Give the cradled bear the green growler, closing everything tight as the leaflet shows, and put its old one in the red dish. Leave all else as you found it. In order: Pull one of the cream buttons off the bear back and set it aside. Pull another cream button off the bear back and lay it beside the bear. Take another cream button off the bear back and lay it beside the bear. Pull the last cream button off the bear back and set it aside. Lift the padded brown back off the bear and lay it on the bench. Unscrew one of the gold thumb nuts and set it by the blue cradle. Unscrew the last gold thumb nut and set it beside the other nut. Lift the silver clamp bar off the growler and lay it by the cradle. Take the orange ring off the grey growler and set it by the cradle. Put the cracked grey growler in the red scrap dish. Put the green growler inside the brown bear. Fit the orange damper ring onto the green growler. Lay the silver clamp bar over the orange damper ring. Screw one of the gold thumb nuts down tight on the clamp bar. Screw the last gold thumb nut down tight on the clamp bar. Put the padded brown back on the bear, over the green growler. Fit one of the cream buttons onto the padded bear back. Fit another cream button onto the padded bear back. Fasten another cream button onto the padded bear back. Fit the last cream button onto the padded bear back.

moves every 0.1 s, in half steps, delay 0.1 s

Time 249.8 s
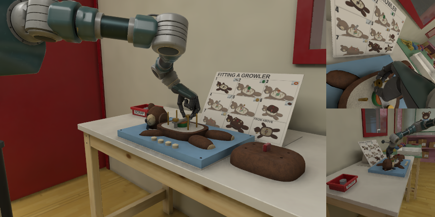C512 R525559508500600501596501470016t516530624i524561625m505561624r490543556l478542551e503485432

R502496500499624496500
R502496500499612496500e481524576
R500496498498570498500t504520493
hold
R500496498
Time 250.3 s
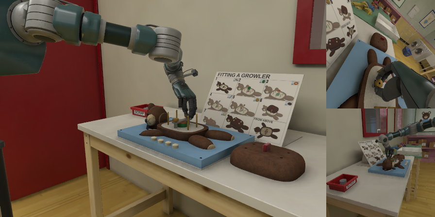C512 R524559508500600500540500408016t515530624i524560625m505562624r490543556l478542551e500491452

hold
Rt504514496i498493498m501495498
R500496498500498500500t501504499i499498499m500499499
R500496498500494500500t500499500i500501500m500501500
R500496498500492498500t500499500i500501500m500501500
R498496498500486498500t500499500i500502500m500502500
